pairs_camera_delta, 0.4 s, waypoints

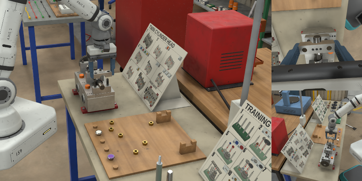R -139 -71 1646, -2 89 46, -93 15 -34, 77. Base. Camera 871, 2 -89 -46

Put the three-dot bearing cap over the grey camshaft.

position x=-2 y=-2 z=+10 rotation rx=+0.3 ry=+1.5 rz=+0.6 grip=-10 | base forward=+0 left=+0 turn_left=+0.0
